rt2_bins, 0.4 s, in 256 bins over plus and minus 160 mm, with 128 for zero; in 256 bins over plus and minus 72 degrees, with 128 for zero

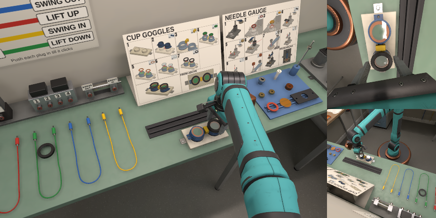R 562 -182 56, -1 0 -100, 98 22 0, 66. Camera 152 186 821, 56 -21 -80, -30 -95 3

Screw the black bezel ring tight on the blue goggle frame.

0 128 128 128 128 128 212 101
